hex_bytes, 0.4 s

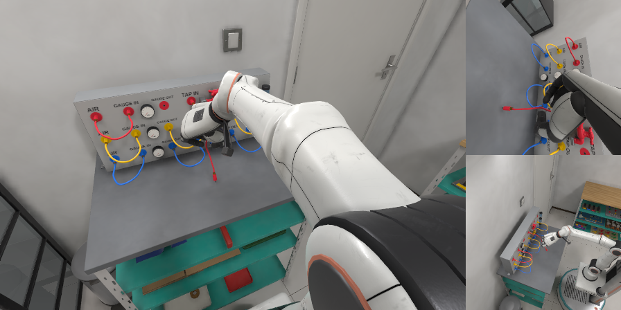R -79 427 587, 17 85 51, -97 6 22, 11, tips 24 43 155, 25 90 156, 9 62 105, -14 57 94, -30 56 85. Base. Head -23 38. Camera 586, 0 62 78, 100 0 0

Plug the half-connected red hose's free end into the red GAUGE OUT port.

A177089FD64A73E3ACEBD800800800800800800800800800800800800800800800800800800800800
